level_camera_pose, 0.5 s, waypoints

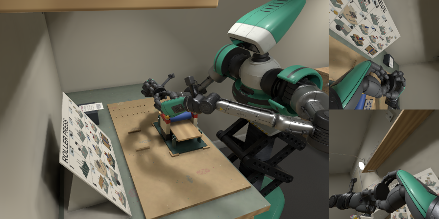R -19 370 832, 34 -2 -94, -68 -70 -23, 50, tips 15 14 125, 24 79 125, 6 79 125, -10 40 61, -21 40 55. L -9 369 803, -36 0 93, 81 -50 31, 11, tips 14 -33 124, 23 -59 125, 6 -59 125, -10 -43 56, -22 -42 51. Base. Camera 1415, 0 47 88, 100 -1 0
R495593458534498406432430477050t500500500i500500500m500500500r500500500l500500500 L498592451464500593581450531011t500500500i500500500m500500500r500500500l500500500 B500500500

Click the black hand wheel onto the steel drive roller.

R495593458534498406432430477036t501522496i498486498m500489498r500500496l499501496 L498592451465500594581450531014t500502500i500498500m500499500r500501500
